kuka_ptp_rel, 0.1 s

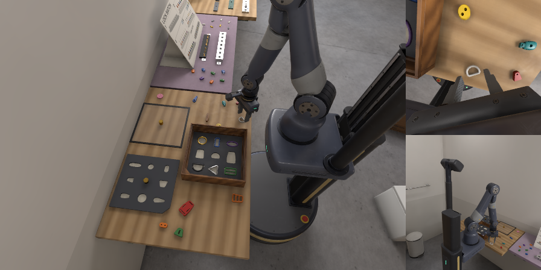R joints 26 36 132 0 12 -60, 269 -101 36, 0 0 -100, 56 -83 0, 46. Torso joints 525. Base. Camera 382 596 871, 6 -56 -83, -99 -12 1

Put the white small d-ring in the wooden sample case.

PTP_REL {A1 0.02, A2 1.68, A3 -0.13, A4 -0.04, A5 -1.55, A6 0.02}
